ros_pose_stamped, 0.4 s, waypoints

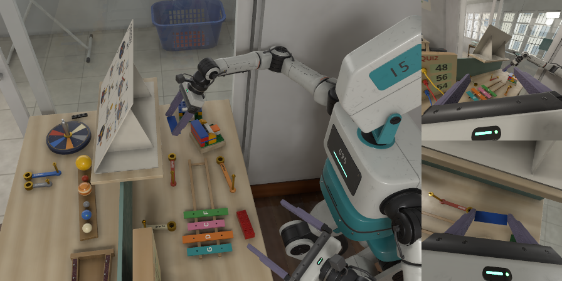R 604 -412 100, 54 7 -84, 12 -99 0, 95. L 413 179 269, 58 -81 -7, -74 -56 38, 128. Base. Camera 650 701 1165, -12 -68 -72, -99 17 0
right_pose: {position: {x: 0.6041, y: -0.4124, z: 0.0995}, orientation: {x: -0.956, y: -0.060, z: -0.286, w: 0.017}}
right_gripper: {position: 0.0945}
left_pose: {position: {x: 0.4126, y: 0.1787, z: 0.2685}, orientation: {x: 0.703, y: -0.201, z: 0.536, w: 0.422}}
left_gripper: {position: 0.1280}
base: {forward: 0.0000, left: 0.0000, turn_left: 0.000}

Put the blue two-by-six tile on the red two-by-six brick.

right_pose: {position: {x: 0.5743, y: -0.3319, z: 0.1255}, orientation: {x: -0.956, y: -0.063, z: -0.284, w: 0.019}}
right_gripper: {position: 0.0846}
left_pose: {position: {x: 0.4126, y: 0.1788, z: 0.2680}, orientation: {x: 0.703, y: -0.201, z: 0.535, w: 0.422}}
base: {forward: -0.0005, left: 0.0000, turn_left: 0.000}
